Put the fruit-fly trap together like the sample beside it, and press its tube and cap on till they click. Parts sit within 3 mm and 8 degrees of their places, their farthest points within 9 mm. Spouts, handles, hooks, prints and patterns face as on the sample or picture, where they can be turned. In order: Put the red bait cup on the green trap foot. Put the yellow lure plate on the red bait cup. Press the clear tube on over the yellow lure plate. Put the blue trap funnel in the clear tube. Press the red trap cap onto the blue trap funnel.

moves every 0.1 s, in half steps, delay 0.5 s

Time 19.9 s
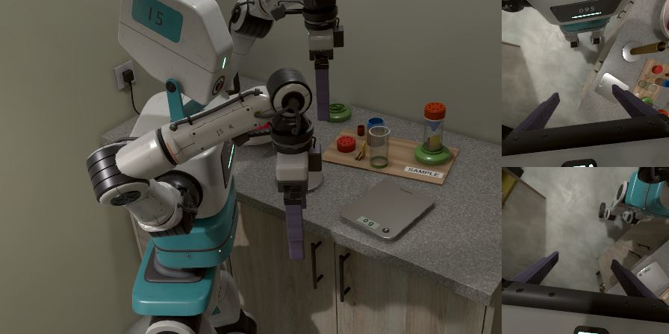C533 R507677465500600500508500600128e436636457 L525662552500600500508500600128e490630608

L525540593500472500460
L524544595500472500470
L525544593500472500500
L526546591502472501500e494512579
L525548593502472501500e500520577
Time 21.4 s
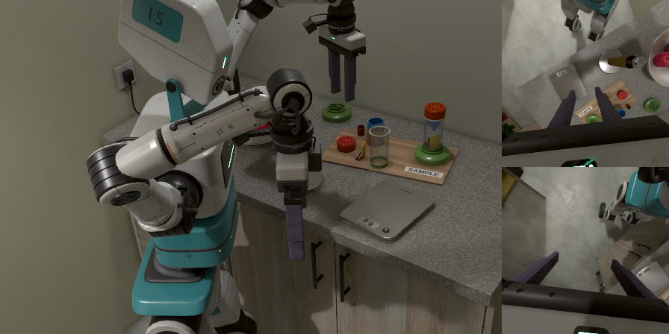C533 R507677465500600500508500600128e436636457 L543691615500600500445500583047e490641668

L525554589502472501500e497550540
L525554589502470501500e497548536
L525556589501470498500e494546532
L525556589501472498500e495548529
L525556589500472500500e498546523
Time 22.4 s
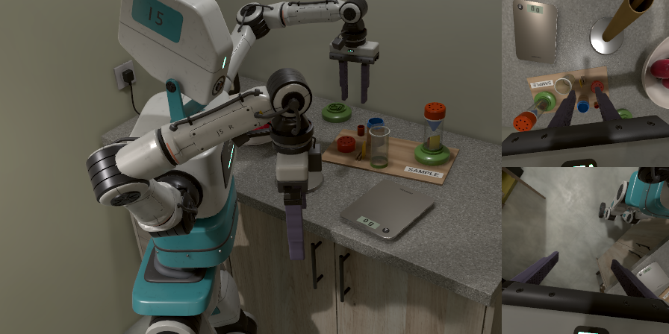C533 R506677465500600500508500600128e436636457 L556720664500600499410500543047e487666691

L515558558503478499500
L512554541502484501500
L507554519500492500500e505530504
L503554503e498534508
L500540500
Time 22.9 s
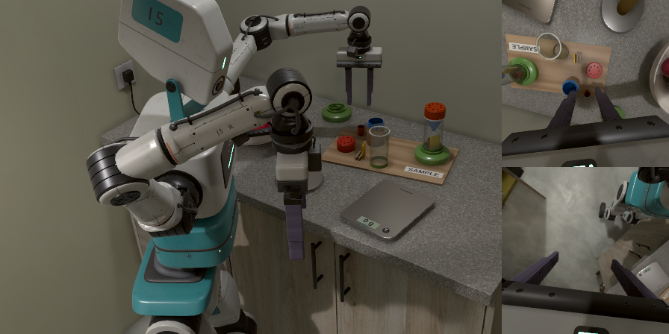C533 R507677465500600500508500600128e436636457 L563736687500600499402500518047e488675693

L501522498501500498500
L500510500
hold
hold
L500500500
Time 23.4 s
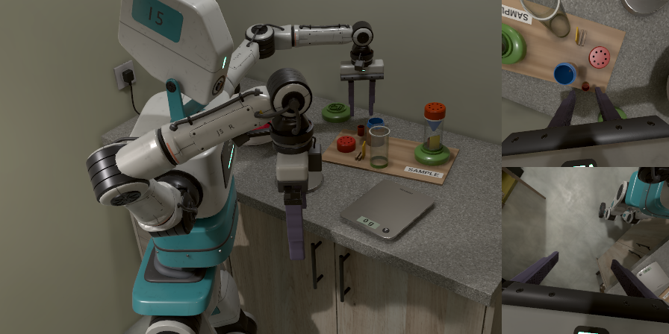C533 R507677465500600500508500600128e436636457 L565751694499600499400500508047e490682694

L500502500
L498512499
L498524499
L498532499
L499536497
L499532497
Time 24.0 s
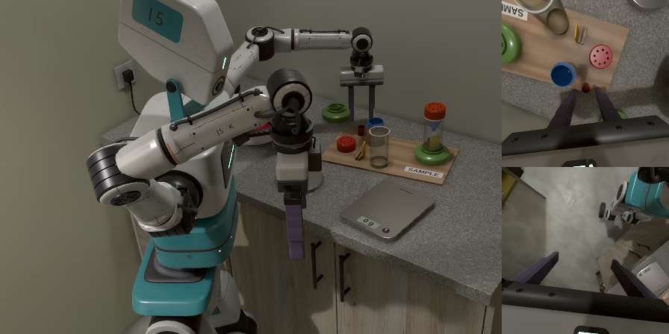C533 R507677465500600500508500600128e436636457 L565753694500600500400500508047e490682694

L498524499
L500516500
L500510500
hold
hold
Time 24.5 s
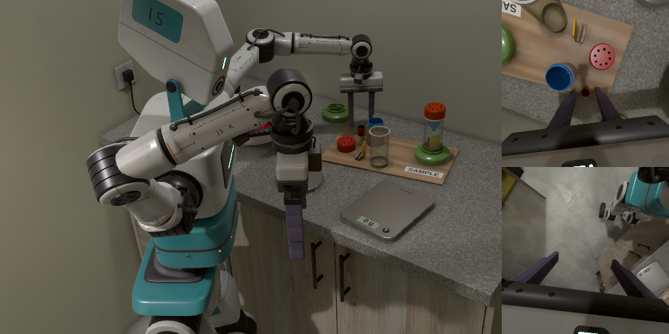C533 R507677465500600500508500600128e436636457 L564761694500600500400500508047e490685695

L500500500
hold
L500500500500500500474
hold
hold
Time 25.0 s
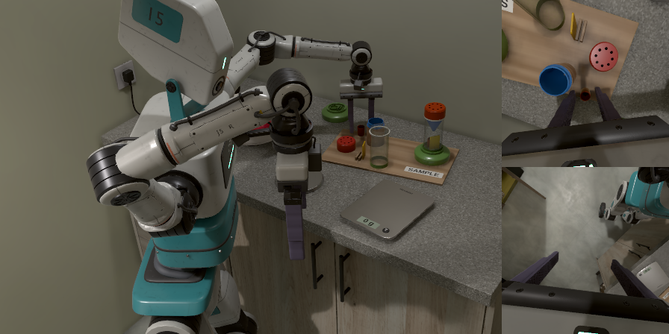C533 R507677465500600500508500600128e436636457 L564764694500600500400500508047e490686695

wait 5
L500488500
L498474504500504500500
L490458522500512500500
L480448544500522500500
L470448565500528500500
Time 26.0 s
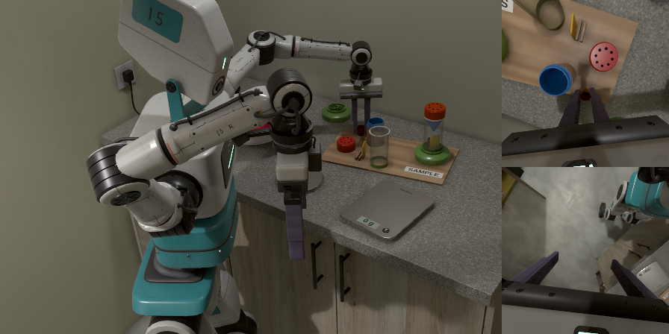C533 R507677465500600500508500600128e436636457 L564764694500600500400500508023e490686695

L462458582502532501500
L458468591501532503500e473496512
L457476593499532502500e476496509
L459488589500530500500
L462500582502528501500
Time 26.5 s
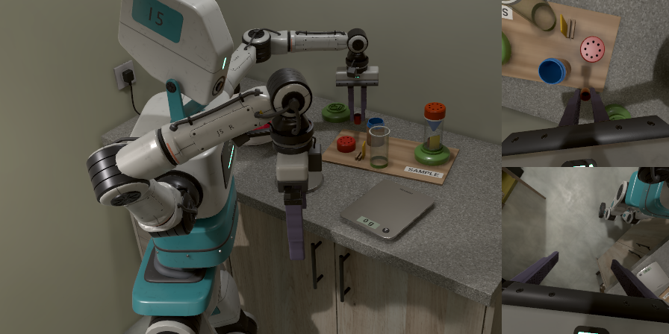C533 R507677465500600500508500600128e436636457 L560753703501600500403501522023e485684697

L471514562502524501500
L482526540502518501500
L493528521502510501500
L499522506
hold
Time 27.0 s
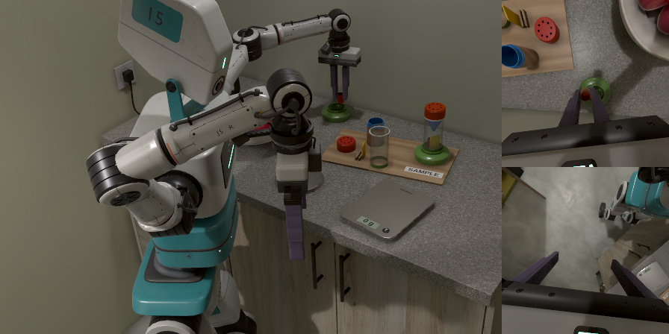C533 R506677465500600500508500600128e436636457 L549748727500600500413500549023e479685700

hold
L500500500
hold
hold
L500504500
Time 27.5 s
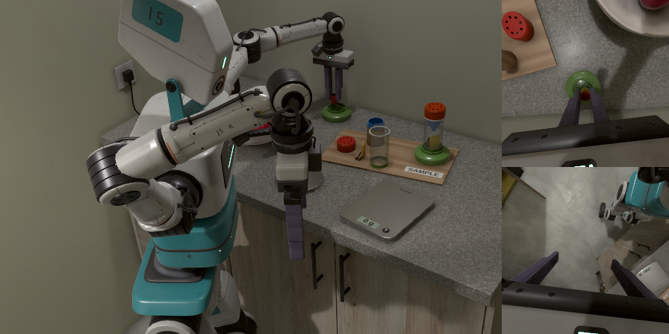C533 R507677465500600500508500600128e436636457 L547753732500600500418500557023e479687700

L497510501
L497512501
L500510500
L500510500
L500510500
L500510500
L500510500
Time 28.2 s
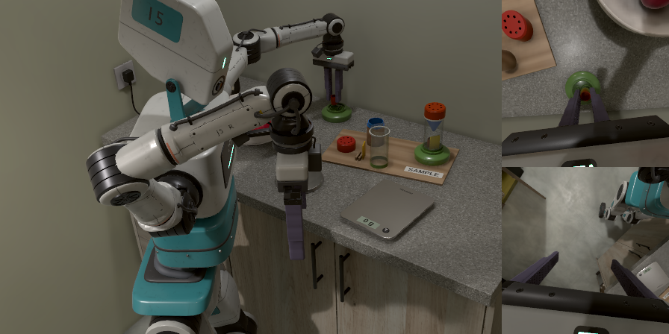C533 R507677465500600500508500600128e436636457 L546755732500600500417499556023e478687700

L500508500
L500506500
hold
L500504500498500499500
hold
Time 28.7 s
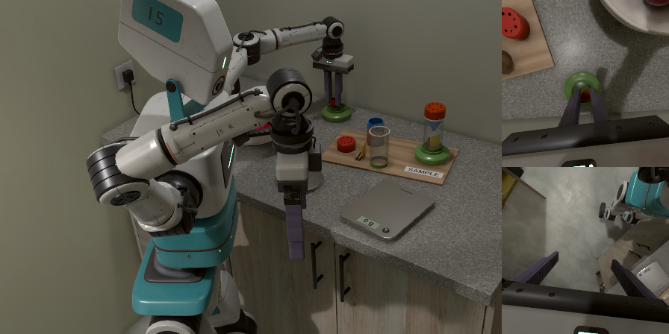C533 R507677465500600500508500600128e436636457 L546757732500600500417499556023e479688700

hold
L500506500
L500508500
hold
hold
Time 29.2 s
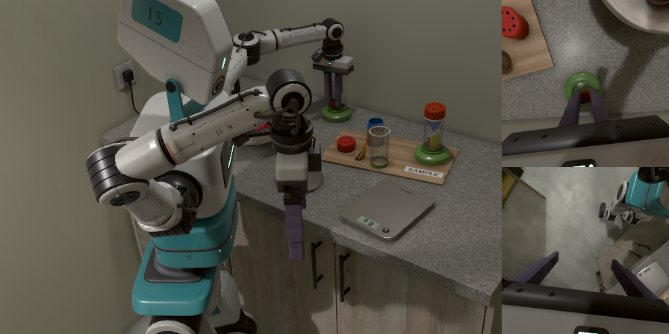C533 R506677465500600500508500600128e436636457 L546758732500600500417500556023e478688700

L500506500
L500504500500500500516
L500502500
hold
L500500500
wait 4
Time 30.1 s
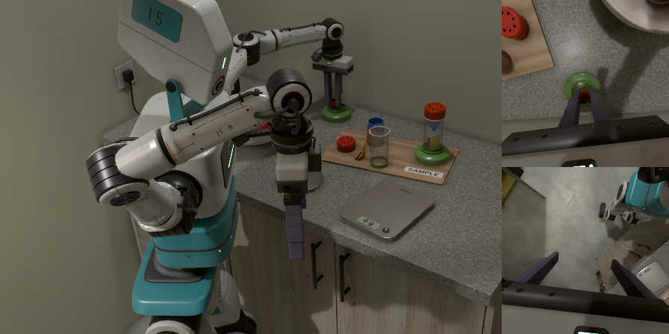C533 R506677465500600500508500600128e436636457 L546758732500600500417500556023e478688700

L500488500
L501474498500500500474
L502462490500498500500
L505456474500496500500
L512458446500492500500
L517466420500490500500e493486501
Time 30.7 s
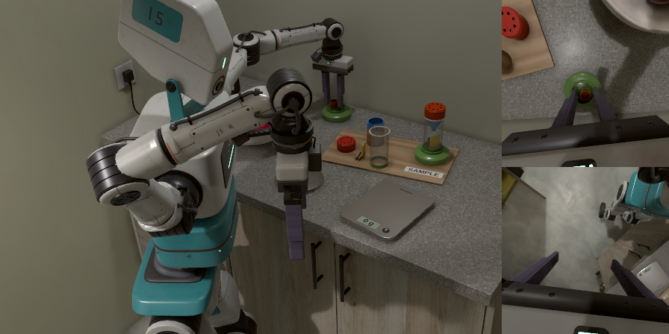C533 R507677465500600500508500600128e436636457 L546757732500600500417500556039e478688701

L520474404500488500500
L521478397499488502500
L521484397499488502500
L522488396497488501500
L522490396498488499500
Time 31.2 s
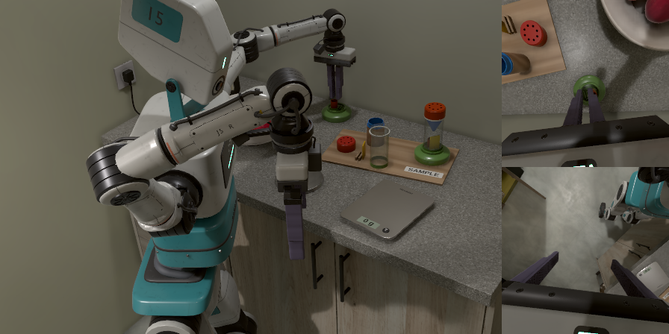C533 R507677465500600500508500600128e436636457 L549747721501600500415501552013e476686701

L521492397500488500500
L522498396498488499500e535478481
L524502396497488501500e537478477
L520506404497488501500e538480476
L518512414498490499500
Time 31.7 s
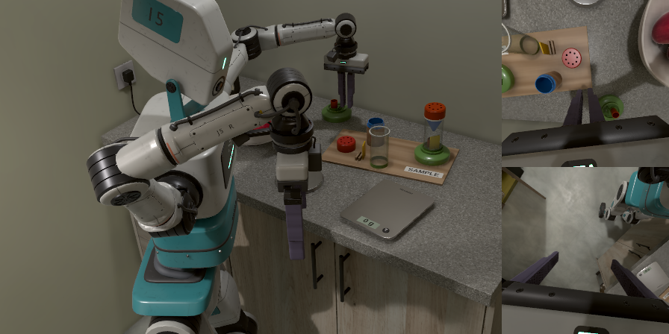C533 R507677465500600500508500600128e437636458 L555742693500600501409500542013e480683699

L514520432498492499500
L509528451500492500500
L506526477
L503520495
hold
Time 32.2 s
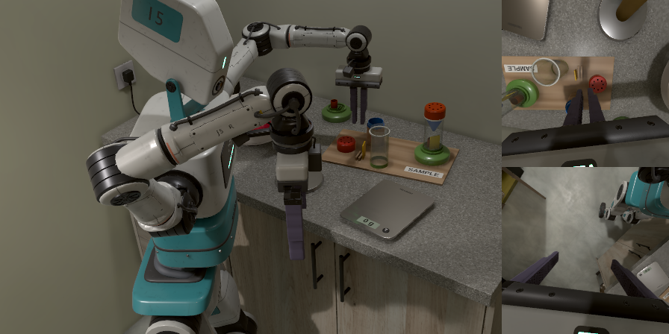C533 R507677465500600500508500600128e436636457 L561743667500600500405500532013e490678693

L499504502
hold
L500500500
L500498500500500500537
L500486500
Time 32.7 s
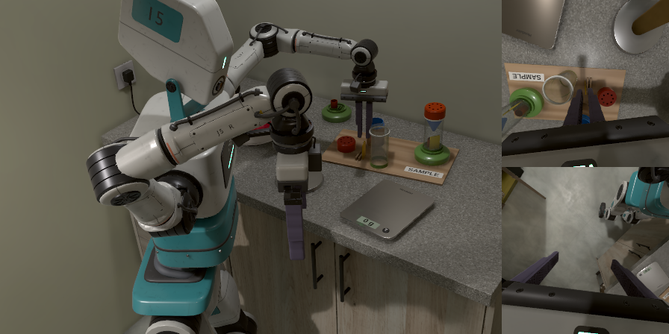C533 R507677465500600500508500600128e436636457 L562749660500600501404500528013e494678691

L500470500
L500446500
L500430500498502499500
L500440500500512500500e499476493
L500466500500524500500
L501486498500532500500
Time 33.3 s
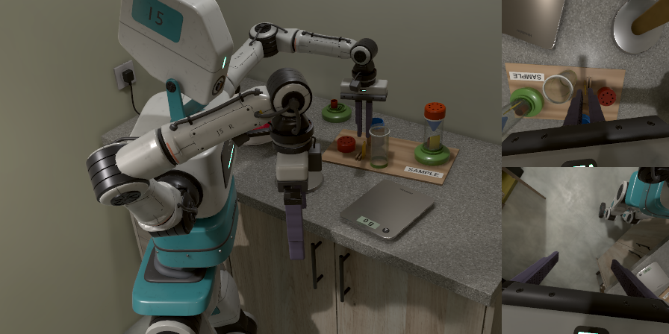C533 R507677465500600500508500600128e436636457 L562746660500600500404500528023e493678691

L500496500500536500500
L500498500500538500500
L500498500500536500500
L500498500500536500500
L500498500500536500500
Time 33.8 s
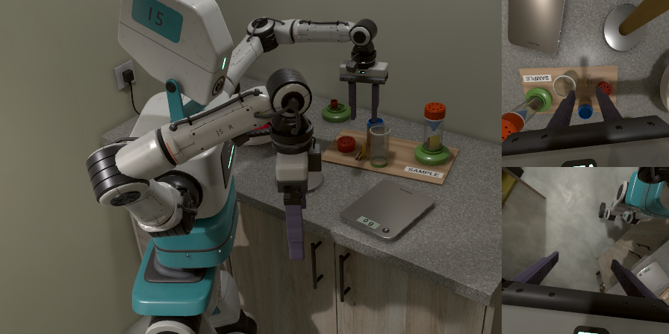C533 R507677465500600500508500600128e436636457 L562734660501600500410501543050e493674690

L500498500500536500500
L500500500500536500500e501494498
L500502500500536500500
L501500498500538500500
L501502498500538500500
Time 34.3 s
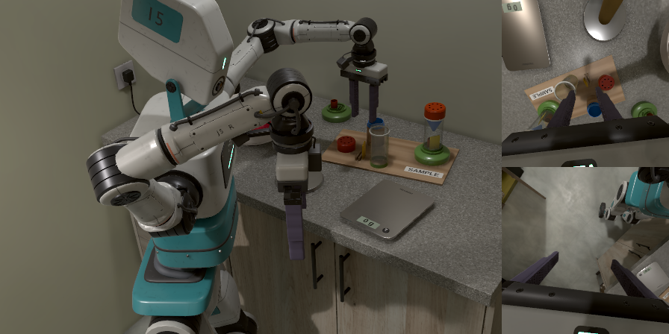C533 R507677465500600500508500600128e436636457 L562733660501600500430501571050e493675690

L500502500500536500500
L500502500500536500500
L500502500500536500500
L500502500502536501500
L500502500502536501500
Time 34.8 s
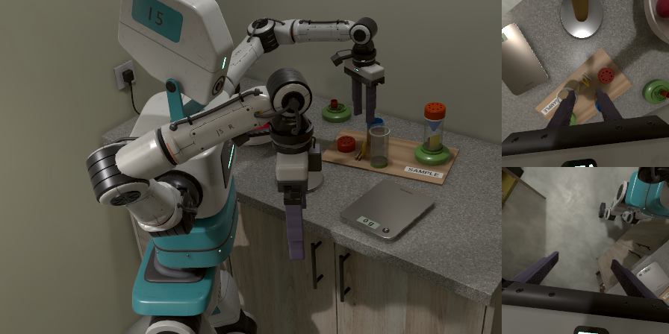C533 R507677465500600500508500600128e436636457 L562733660500600500459501591050e493675690

L500502500500536500500
L500504500500536500500e497498501
L500504500500536500500
L500502500500536500500
L500502500500536500500
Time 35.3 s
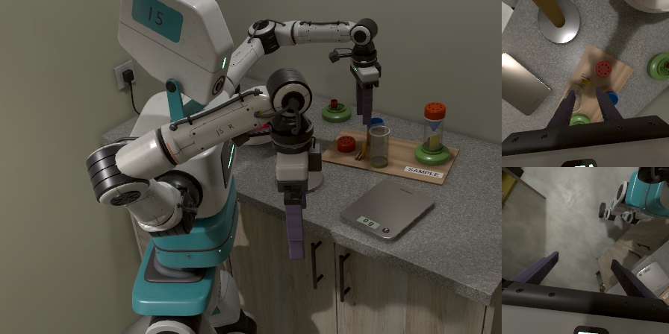C533 R507677465500600500508500600128e436636457 L562734660500600500492500600050e494676690

L500508500500534500500
L500540500500522500500
L500572500
L499576502e497516505
L500560500e498512504
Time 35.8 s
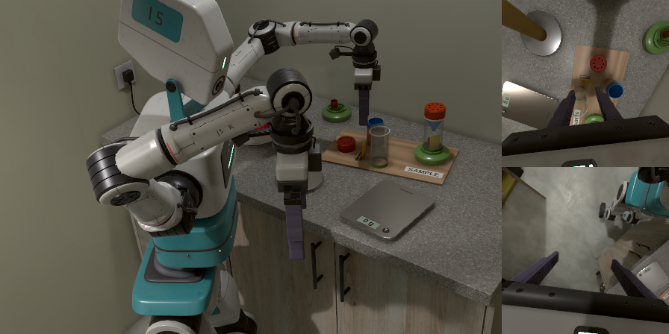C533 R507677465500600500508500600128e436636457 L562734660500600500527500596050e494676690

L500540500
L500528500
L500522500
L500524500
L500524500
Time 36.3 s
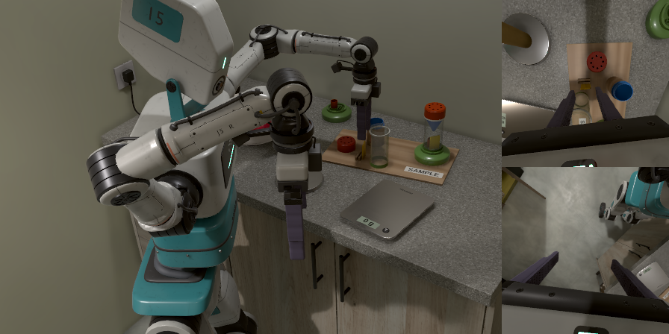C533 R507677465500600500508500600128e436636457 L562749660500600500536500593050e494680691

L500522500
L500516500
L500508500
hold
hold
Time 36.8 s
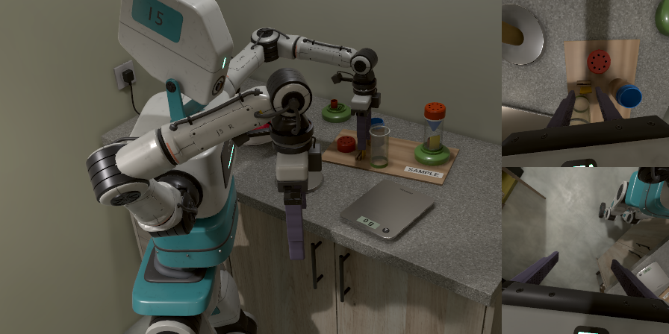C533 R507677465500600500508500600128e436636457 L562756660500600500536500593050e494683692

hold
L500500500500500500477
hold
hold
hold
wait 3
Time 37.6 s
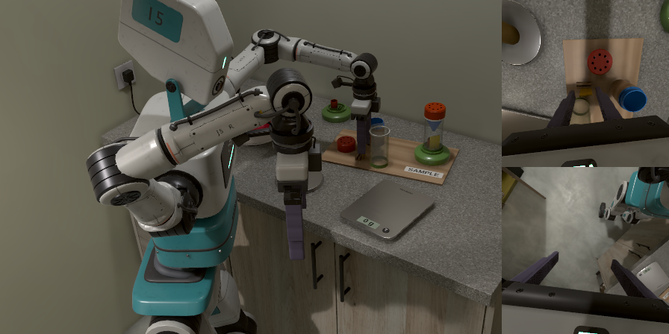C533 R507677465500600500508500600128e436636457 L562759660500600500536500593050e494684692

hold
L500488500
L497474501
L488456508
L470446517500502500500
L446448535500504500500
L428456550499504502500
L424466564499504502500
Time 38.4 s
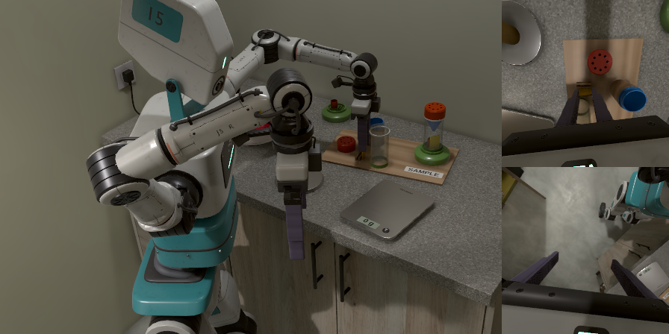C533 R507677465500600500508500600128e436636457 L562757660500600500536500593029e494683692

L427474572
L434480580499504502500
L444484587501504503500
L462490597502504501500
L479492603502504501500
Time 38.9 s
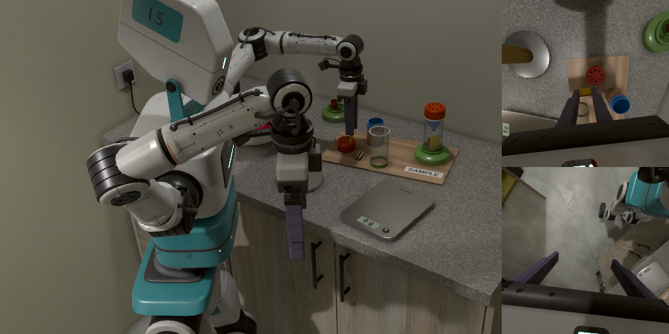C533 R507677465500600500508500600128e437636457 L549744669500600500538500592029e478685700

L500496604502504501500
L518502603502504501500
L535506600502504501500
L549510595502504501500e549470485
L555514585503504499500e561464482
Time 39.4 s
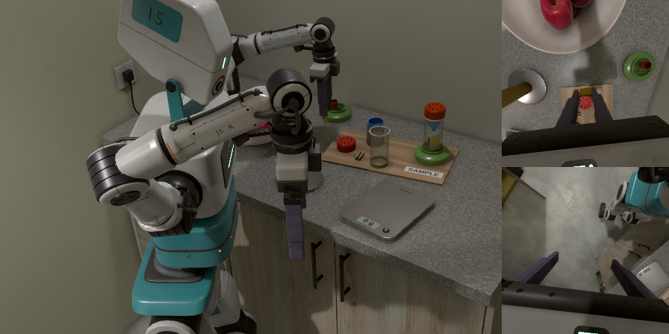C533 R507677465500600500508500600128e436636457 L535740692501600499541500591029e463693705

L556514574503504499500
L548522558
L537526539503502497500
L521526521
L509520509
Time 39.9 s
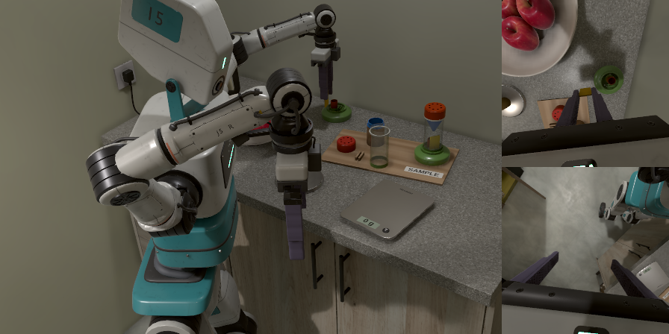C533 R507677465500600500508500600128e436636457 L542741719499600499545502589029e472687702

L504510502
hold
hold
L500500500500498500500
L500506500500492500500
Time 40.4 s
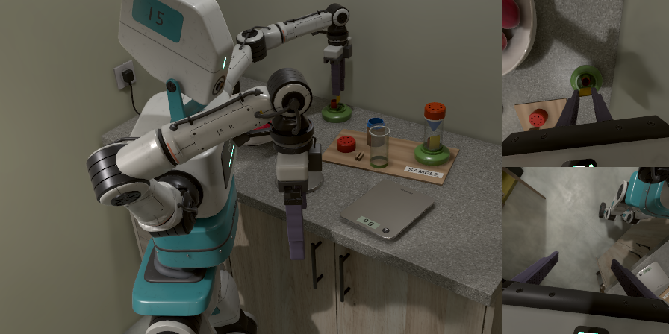C533 R507677465500600500508500600128e436636457 L551746730500600499547501588029e483685698

L502510501500486500500
L502510501
L500510500
L500510500
L500510500
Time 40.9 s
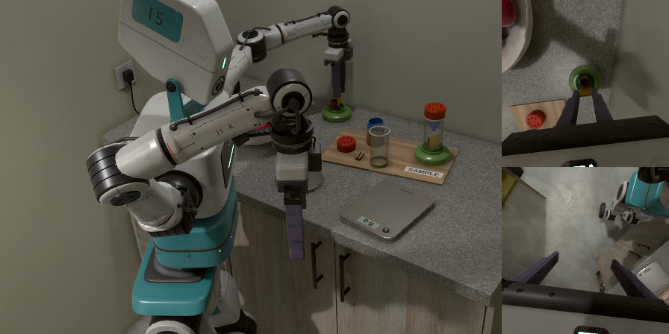C533 R507677465500600500508500600128e436636457 L551748730500600500546500589029e483686698

L500510500
L500510500
L499512502
L500500500
hold
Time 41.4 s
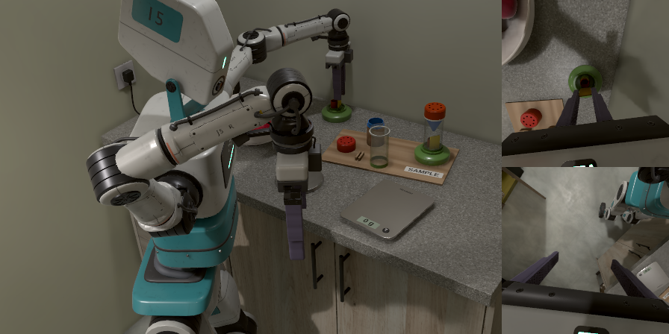C533 R507677465500600500508500600128e436636457 L551751730500600500541500591029e483687698

hold
hold
hold
hold
L499502502
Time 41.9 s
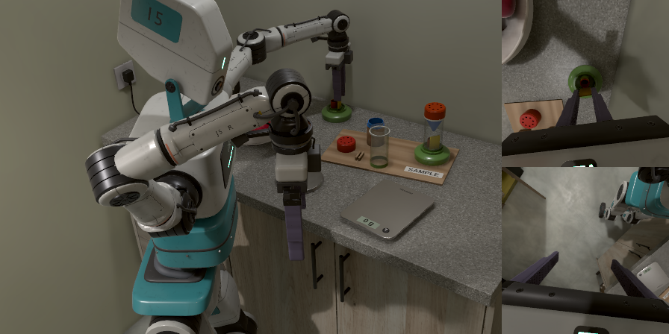C533 R507677465500600500508500600128e436636457 L551751730500600500541500591029e483687698

L497502503
hold
L497504503
hold
L497506503
L497510503
L497514503
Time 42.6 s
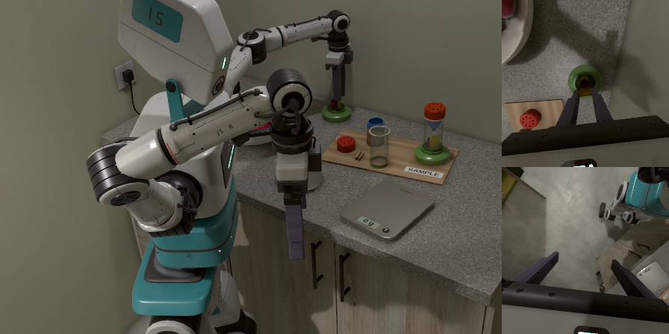C533 R507677465500600500508500600128e436636457 L551751730501600500541500591029e483687698

L497516503
L501502503500500500500
L499502502499500502500
hold
hold
hold
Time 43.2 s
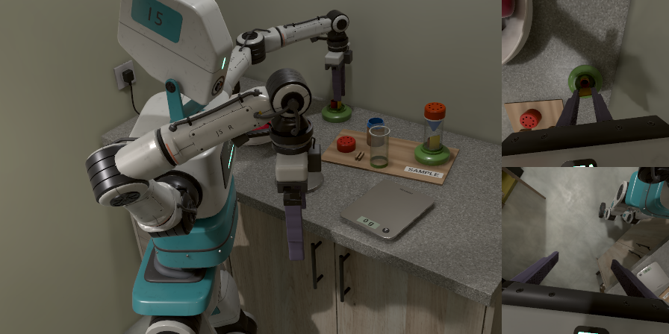C533 R506677464500600500508500600128e436636457 L551751730501600500541500591029e483687699

hold
L497502501
L497504503501498503500
L495504502
L494504504
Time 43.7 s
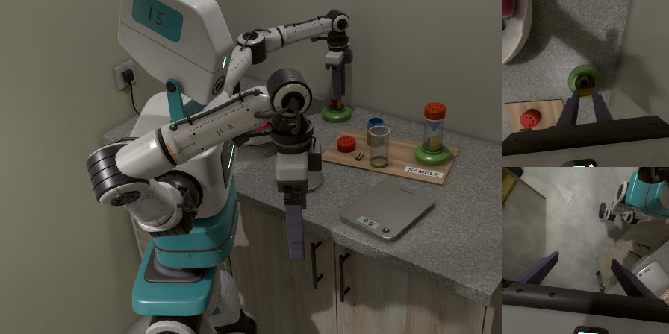C533 R507677465500600500508500600128e436636457 L551751730501600499541500591029e483687698

hold
L494506504
L494508504
L494512504
L494516504
L494518504
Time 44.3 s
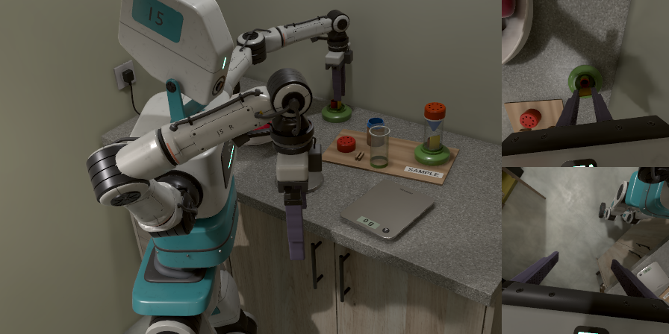C533 R507677465500600500508500600128e436636457 L551751730501600499541500591029e483687699

hold
L501502503500500500500
hold
hold
hold
hold
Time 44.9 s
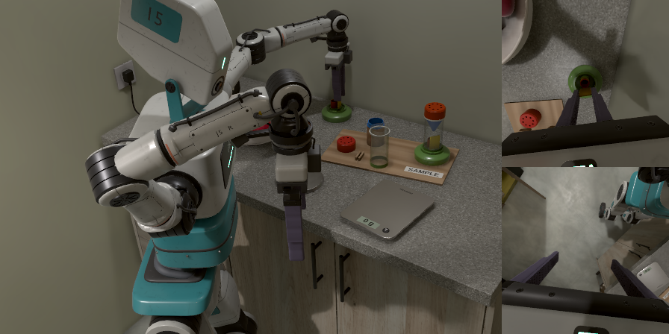C533 R506677464500600500508500600128e436636457 L551751730502600499541500591029e483687699

hold
L500504500
hold
hold
hold
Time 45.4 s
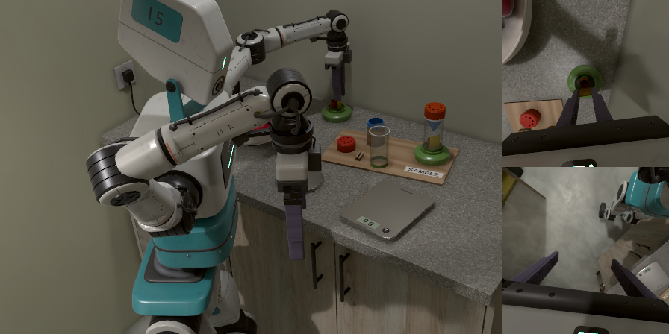C533 R507677465500600500508500600128e436636457 L551751730502600499541500591029e482687699

L502504501
hold
L501504498
L499504497
L498504499
L498504504
hold
L500504504
L501504507
